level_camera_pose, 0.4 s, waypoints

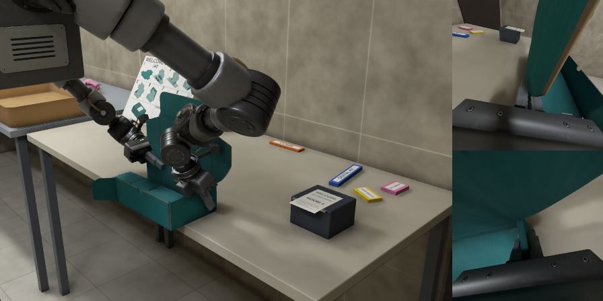R -50 543 1109, 34 88 34, 71 0 -70, 9. L -189 501 1284, 68 30 -67, -71 4 -70, 3. Base. Camera 1353, 0 34 94, 100 0 0
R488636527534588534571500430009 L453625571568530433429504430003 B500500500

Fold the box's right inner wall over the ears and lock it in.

R487638527535587536571500430007 L452625573567531432428505431024
